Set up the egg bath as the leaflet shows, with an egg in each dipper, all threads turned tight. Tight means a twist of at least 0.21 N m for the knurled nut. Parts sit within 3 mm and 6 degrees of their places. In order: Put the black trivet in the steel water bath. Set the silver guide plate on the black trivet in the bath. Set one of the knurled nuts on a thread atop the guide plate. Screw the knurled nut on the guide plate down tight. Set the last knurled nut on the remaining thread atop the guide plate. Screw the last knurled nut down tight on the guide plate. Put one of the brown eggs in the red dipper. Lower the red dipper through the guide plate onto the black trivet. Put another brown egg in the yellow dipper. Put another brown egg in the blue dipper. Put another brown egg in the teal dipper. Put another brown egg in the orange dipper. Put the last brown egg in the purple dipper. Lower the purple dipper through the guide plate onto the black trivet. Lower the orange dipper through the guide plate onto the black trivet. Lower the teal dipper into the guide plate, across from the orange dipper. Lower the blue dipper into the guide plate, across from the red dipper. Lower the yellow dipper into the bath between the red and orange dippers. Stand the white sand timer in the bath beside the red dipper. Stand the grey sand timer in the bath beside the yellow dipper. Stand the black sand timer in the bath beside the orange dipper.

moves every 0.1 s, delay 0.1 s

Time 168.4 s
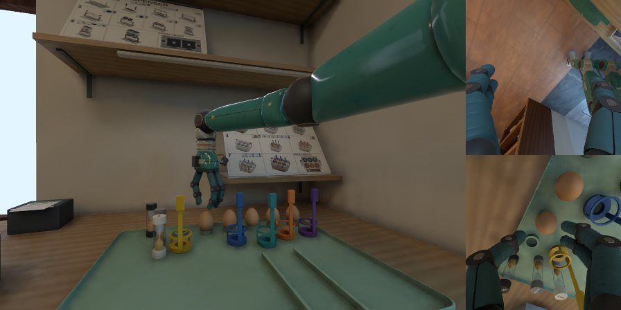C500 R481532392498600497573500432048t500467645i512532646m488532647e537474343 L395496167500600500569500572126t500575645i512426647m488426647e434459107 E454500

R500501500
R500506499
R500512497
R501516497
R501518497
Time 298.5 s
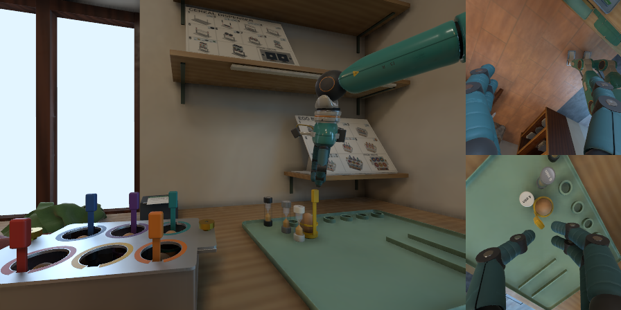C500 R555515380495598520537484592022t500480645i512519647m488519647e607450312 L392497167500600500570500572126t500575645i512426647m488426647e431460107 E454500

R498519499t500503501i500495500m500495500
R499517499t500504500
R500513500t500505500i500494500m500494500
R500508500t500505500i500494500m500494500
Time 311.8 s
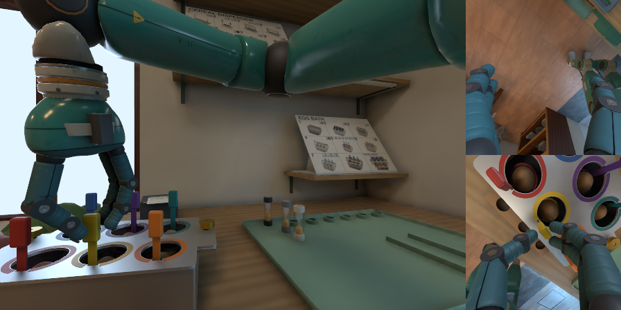C500 R455519310496598521543483589015t500484646i512516647m488515646e520461339 L392496167500600500570500572126t500575645i512426647m488426647e431460107 E454500

R508474507500512500500
R517473514499523500500t500496500i500503500m500504500
R525484521498533500500t500488500i500511500m500512500
R531497526498540500500i500511500m500512500
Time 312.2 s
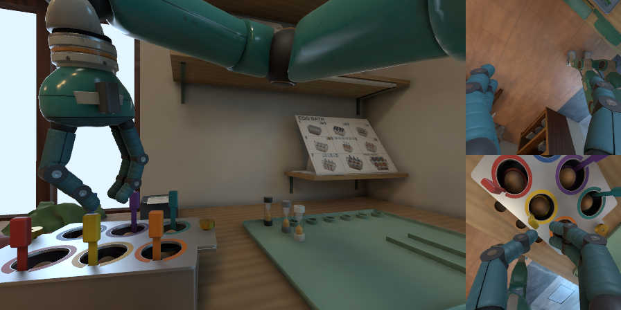C500 R459509313499598520557484580016t500483646i512516647m488516646e524455339 L392497167500600500570500572126t500575645i512426647m488426647e431460107 E454500

R533505528498544501500
R534506528498544501500
R534506528498544501500
R534506528499544501500e538499502
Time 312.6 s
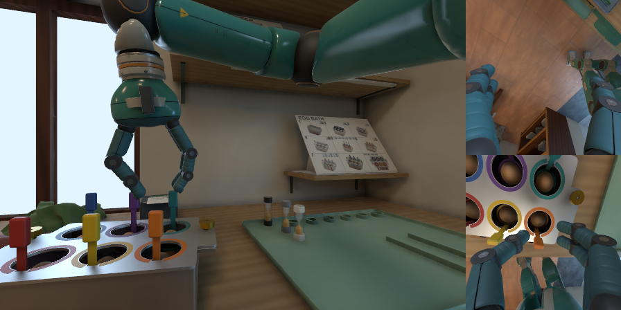C500 R473510324509599514594487532038t500472646i512527647m488527647e538456341 L392497167500600500570500572126t500575645i512426647m488426647e431460107 E454500

R533506527499544501500e537498500
R534506527499543502500e539499498
R534507527500543502500e538500496
R534505528500544502500e538498494
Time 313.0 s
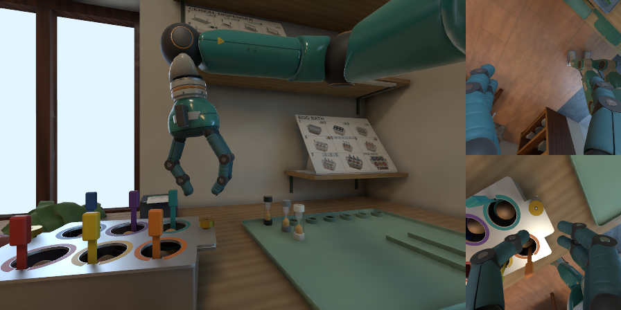C500 R487512336513599504594489468039t500472646i512527647m488527647e554455342 L392496168500600500570500572126t500575645i512426647m488426647e430460107 E454500

R534506527500544502500
R535507527501544502500
R534506527502543502500
R534506527502543502500
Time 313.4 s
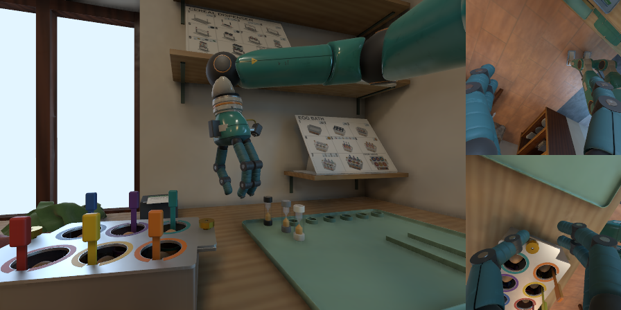C500 R502515348509599496555492417039t500472646i512527647m488527647e570455338 L392496168500600500570500572126t500575645i512426647m488426647e431460107 E454500

R535506527502544502500
R535506527502544501500
R534506526502543501500
R534506526503543501500
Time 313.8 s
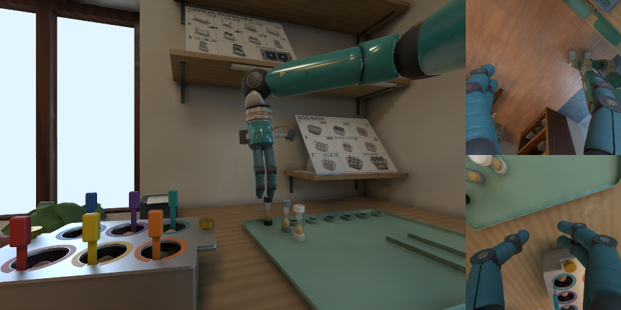C500 R516518360503600494493495400039t500472646i512527647m488527647e583454333 L392496167500600500570500572126t500575645i512426647m488426647e431460107 E454500

R534506527503544500500
R534506527503544500500
R534506526503543499500
R532505525503541499500
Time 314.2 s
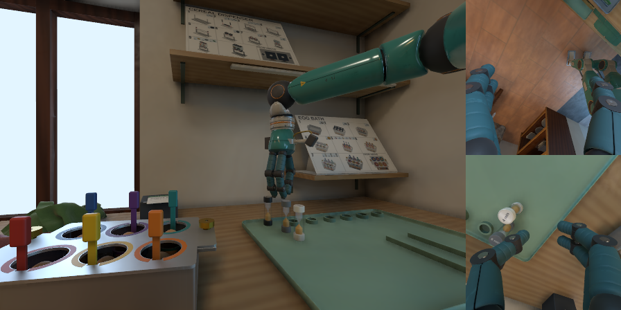C500 R531520371500600497434497425039t500472646i512527647m488527647e590454329 L392496168500600500570500572126t500575645i512426647m488426647e431460107 E454500

R526504520502534499500
R519503514502524499500
R510502508501513499500
hold
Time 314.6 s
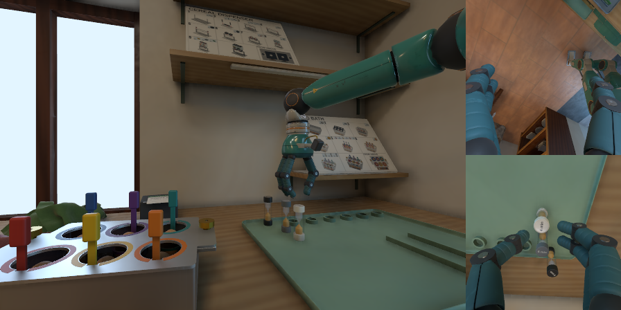C500 R542522380500600499406500466039t500472646i512527647m488527647e593453327 L392496168500600500570500572126t500575645i512426647m488426647e431460107 E454500

hold
hold
hold
hold
R499500499
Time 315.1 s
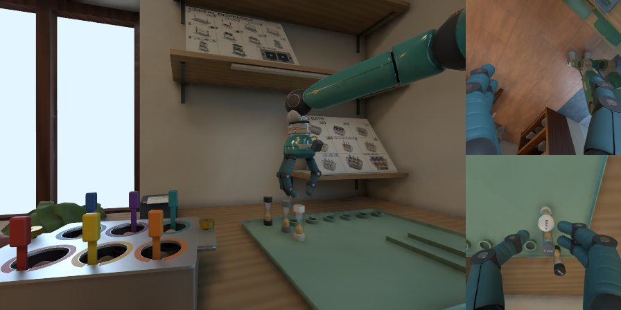C500 R543522381500600500405500470039t500472646i512527647m488527647e593453327 L392496167500600500570500572126t500575645i512426647m488426647e431460107 E454500

hold
hold
hold
R500506500
R499512499
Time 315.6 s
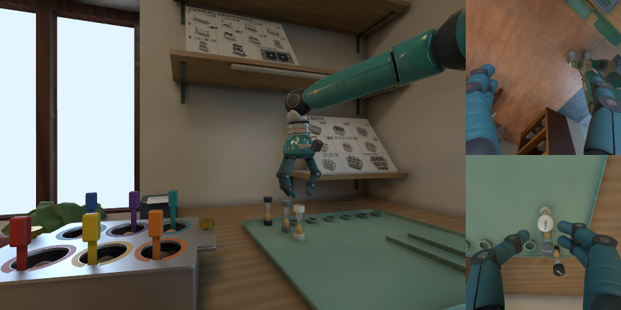C500 R543522381500600500405500469039t500472646i512527647m488527647e593453327 L392496168500600500570500572126t500575645i512426647m488426647e431460107 E454500

R499517499
R500518499t500505500i500495500m500496500
R500516499t500513500i500487500m500488500
R500513500
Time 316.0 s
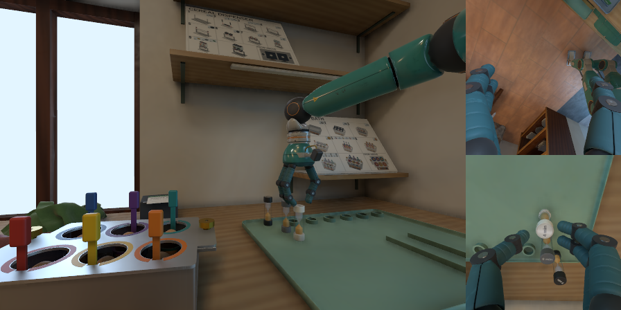C500 R542529380500600500405500469038t500472646i512527647m488527647e592454327 L392496168500600500570500572126t500575645i512426647m488426647e431460107 E454500

R500508500t500502499i500498499m500499500
Rt500506497i500496498m500496498
Rt500511495i500493497m500493497
Rt500514495i500490497m500490497
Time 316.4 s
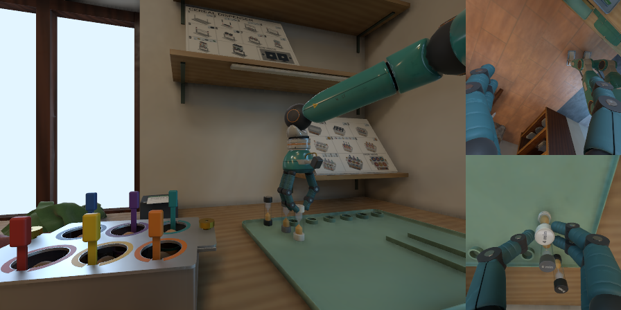C500 R542532380500600500405500469022t500480645i512519646m488520646e592455328 L392496167500600500570500572126t500575645i512426647m488426647e431460107 E454500

Rt500512496
hold
hold
R500490500
R498480499500497500500
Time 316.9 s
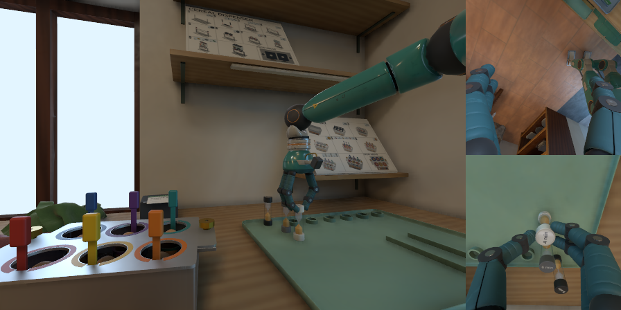C500 R542532380500600500405500469019t500482645i512518646m488519646e592455328 L392496168500600500570500572126t500575645i512426647m488426647e431460107 E454500

R492469494500487501500
R485463489500475500500
R478468484500464500500
R474479481499457500500
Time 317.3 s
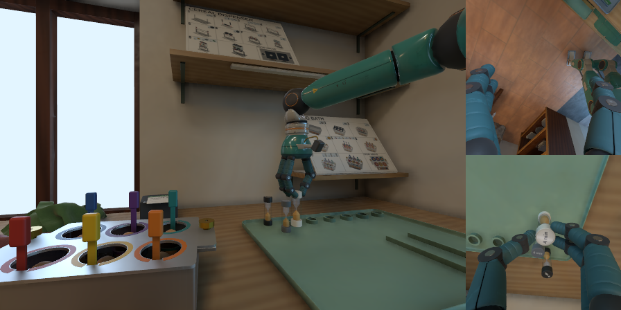C500 R539520378500600500412500452019t500482645i512518646m488519646e593453326 L392496167500600500570500572126t500575645i512426647m488426647e431460107 E454500

R473487480499455500500
R473490480500454500500
R473491479500454500500
R473491479499454500500e489498506
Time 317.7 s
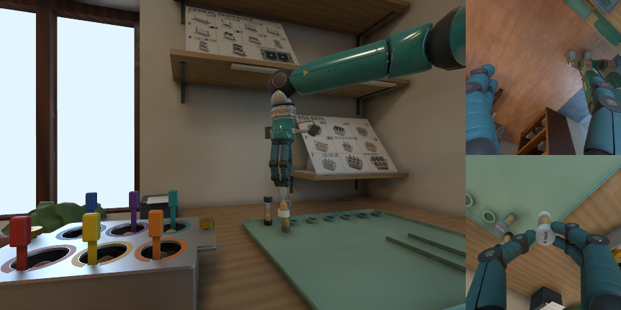C500 R528513369500600500460500408019t500482645i512518646m488519646e591453328 L392496168500600500570500572126t500575645i512426647m488426647e431460107 E454500

R473490479499454500500e487497507
R472490479499454500500e486498508
R473492479499454500500e485501509
R473491480499454500500e484498508
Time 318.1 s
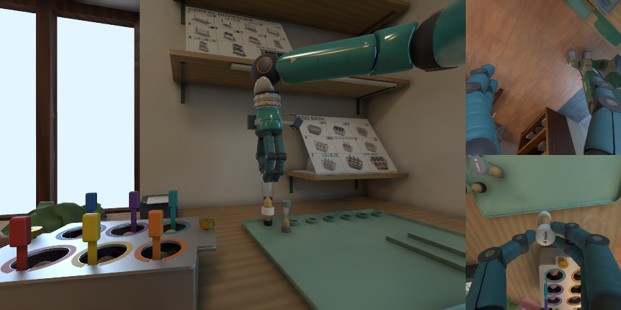C500 R516509360500600500527500404019t500482645i512518646m488519646e585452331 L392496167500600500570500572126t500575645i512426647m488426647e431460107 E454500

R473491480499454500500e481499509
R473490479499454500500
R473492479499454500500
R473491479500454501500
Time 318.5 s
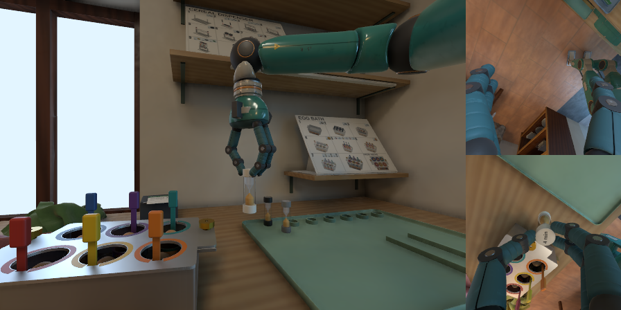C500 R505505351501600500582499443019t500482645i512518646m488519646e577452335 L392497167500600500570500572126t500575645i512426647m488426647e431460107 E454500

R473491479500454501500
R473490479500454500500
R473491480499454500500e473497506
R473491480499454500500
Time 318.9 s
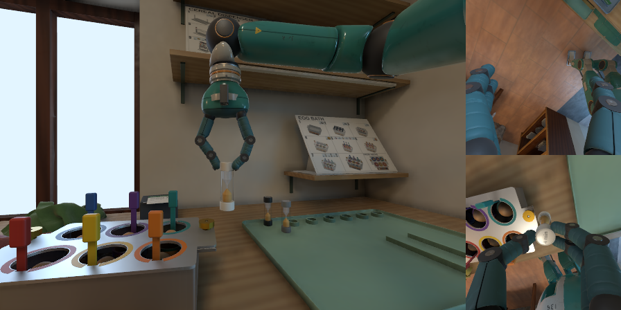C500 R493501342500600500600500508019t500482645i512518646m488519646e567453339 L392496167500600500570500572126t500575645i512426647m488426647e431460107 E454500

R473491479499454500500
R473491479500454500500
R473491479500454501500
R473491479500454500500
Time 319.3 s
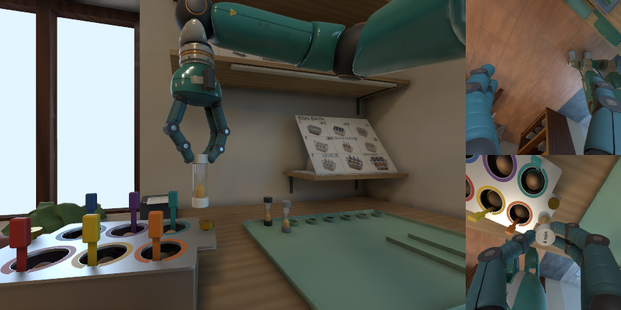C500 R482497333501600500572500570019t500482645i512518646m488519646e555452341 L392497168500600500570500572126t500575645i512426647m488426647e431460107 E454500

R473490479500454500500
R473491480499454500500e468497498
R473491480499454500500m500490496
R473491479500454500500
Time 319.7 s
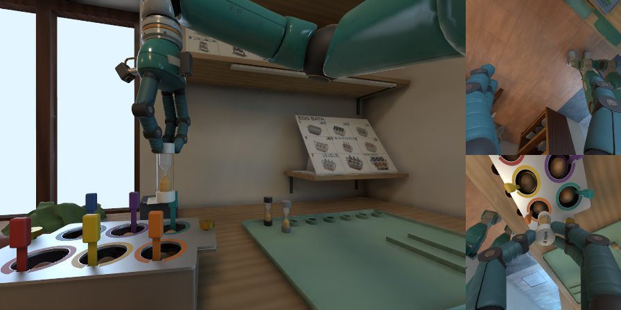C500 R470493324500600500511500599019t500482645i512518646m488519646e541452341 L392497167500600500570500572126t500575645i512426647m488426647e431460107 E454500

R473491479500454500500e468498494
R473491479500454500500e471491491
R473491479500454501500e470490489
R473492479500453501500e471488487
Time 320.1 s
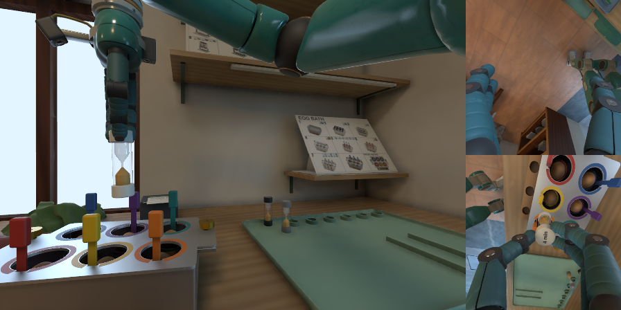C500 R459489315500600500446500584019t500482645i512518646m488519646e527450338 L392497168500600500570500572126t500575645i512426647m488426647e431460107 E454500

R473497479500453500500e472492487
R474501479500454500500
R474513480500455500500
R475524481500457500500
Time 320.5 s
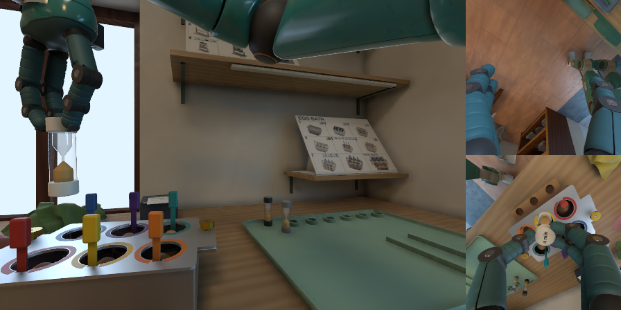C500 R447488305500600500405500531019t500482645i512518646m488519646e515448333 L392497167500600500569500572126t500575645i512426647m488426647e431460107 E454500

R482541486500468500500
R489556491500480500500
R496560496500490500500
R499554498e500525505
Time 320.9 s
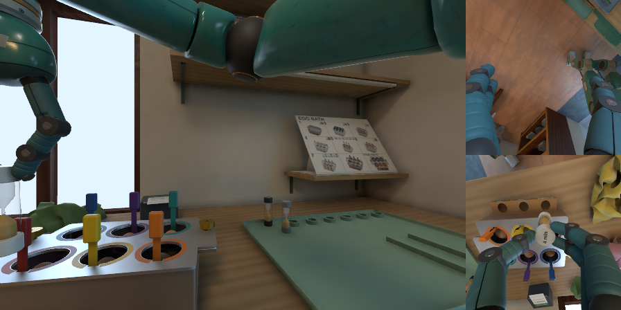C500 R439505299500600500401500483019t500482645i512518646m488519646e506458331 L392497168500600500570500572126t500575645i512426647m488426647e431460107 E454500

R501541500
R501527500
R500513500
hold
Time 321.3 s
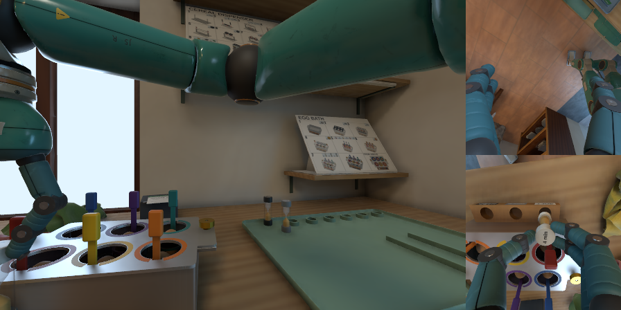C500 R439522299500600501402500480019t500482645i512518646m488519646e506467332 L392496167500600500570500572126t500575645i512426647m488426647e431460107 E454500

hold
hold
R499503500498500500500
R499507500496500499500
R499510500
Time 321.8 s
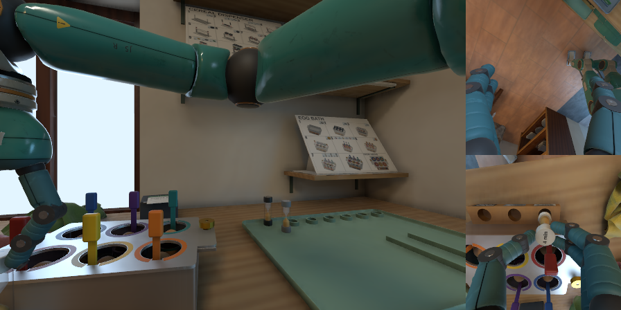C500 R439524299500600500402500480019t500482645i512518646m488519646e506468333 L392496167500600500569500572126t500575645i512426647m488426647e431460107 E454500

R500511499
R500512499
R501512500
R500508500
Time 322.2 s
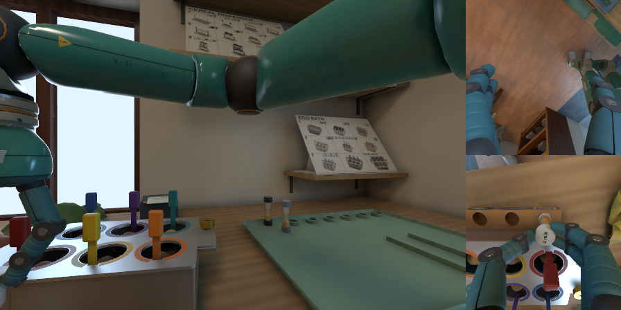C500 R439529299501600497402500480019t500482645i512518646m488519646e505471333 L392496167500600500570500572126t500575645i512426647m488426647e431460107 E454500

hold
R500500500
hold
hold
hold
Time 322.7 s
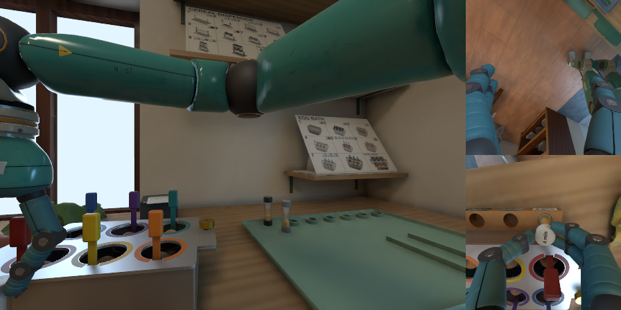C500 R439531299501600497402500480020t500482645i512518646m488519646e506472333 L392496168500600500570500572126t500575645i512426647m488426647e431460107 E454500

Rt500506498i500495499m500495499
Rt500499500i500499500m500499500
Rt500498500i500502500m500501500
Rt500497500i500503500m500503500
Rt500497500i500504500m500504500
Rt500494500i500506500m500507500
Rm500505500
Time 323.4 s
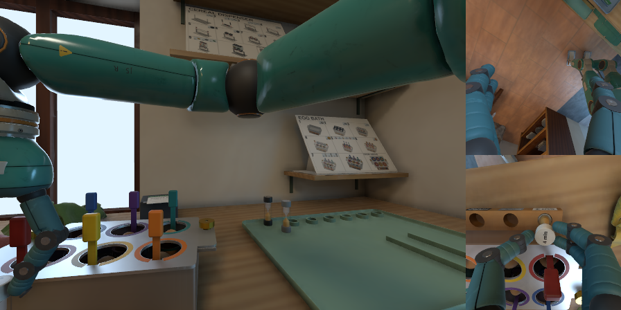C500 R439531299501600497402500480026t500478645i512521646m488522646e506472333 L392496168500600500570500572126t500575645i512426647m488426647e431460107 E454500

Rt500496500i500504500m500503500
hold
Rt500499500
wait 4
R500490500
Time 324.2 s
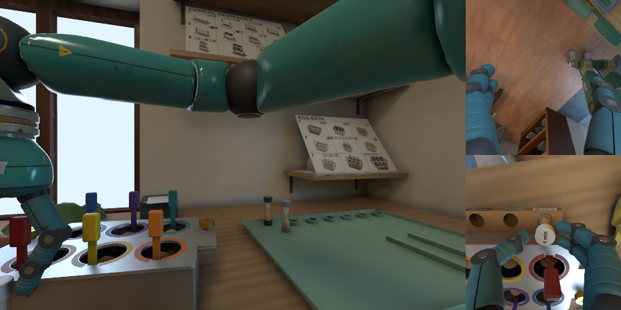C500 R439531299501600497402500480036t500473645i512526646m488526646e506472333 L392496167500600500570500572126t500575645i512426647m488426647e431460107 E454500

R500479501500501500500
R503465504500506500500
R508457508500514500500t500498500i500502500m500502500
R515459515500527500500
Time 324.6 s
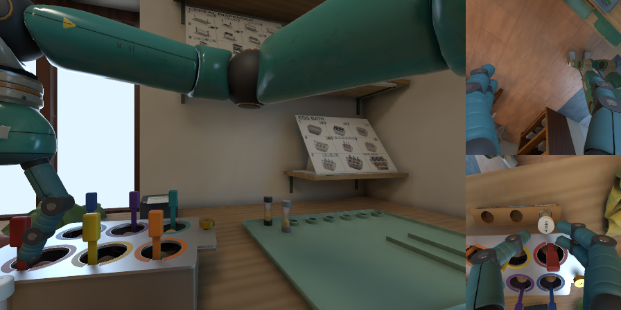C500 R440520300501600497401500486036t500473645i512526646m488526646e506468333 L392496167500600500570500572126t500575645i512426647m488426647e431460107 E454500

R522470520500538500500e527479510
R525482524500544500500
R526491525500546500500
R526499524500546499500
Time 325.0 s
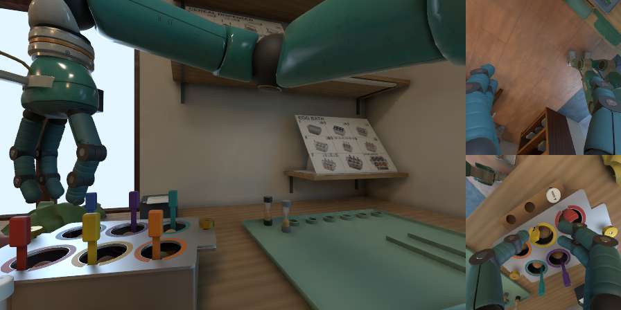C500 R449508309498600497409500541039t500471645i512528647m488528646e517459337 L392496167500600500570500572126t500575645i512426647m488426647e431460107 E454500

R526502524500546499500
R526504524500546499500
R526504525501546500500e532495505
R526504524501546500500e532493503
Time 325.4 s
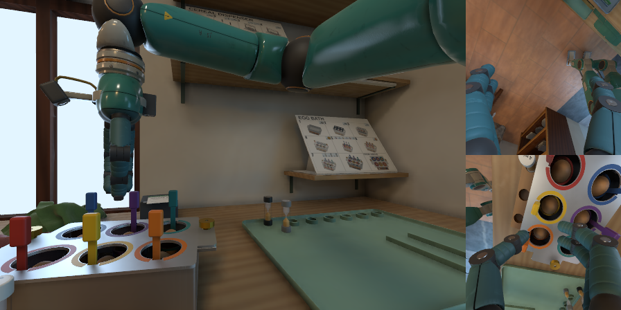C500 R460509319498600498456500590039t500471645i512528647m488528646e531458341 L392496168500600500570500572126t500575645i512426647m488426647e431460107 E454500

R526504524500546500500e531495502
R526505524500546499500e528497501
R526505525500546499500
R525503525500545500500
